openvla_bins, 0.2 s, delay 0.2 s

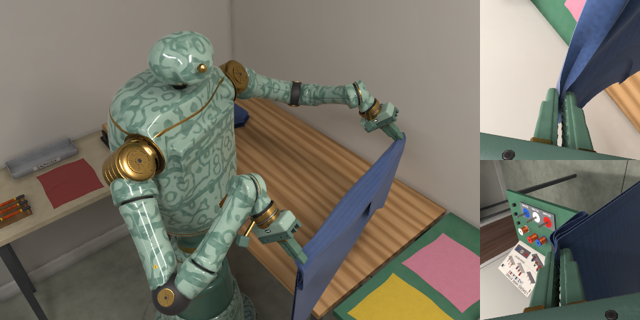R 143 233 995, 61 78 15, -55 28 79, 4. L 512 -76 1362, 74 61 29, -55 29 78, 6. Base. Camera 1245, -2 -77 -64

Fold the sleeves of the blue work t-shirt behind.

128 116 118 128 128 128 2 128 116 118 128 128 128 17 128 128 128
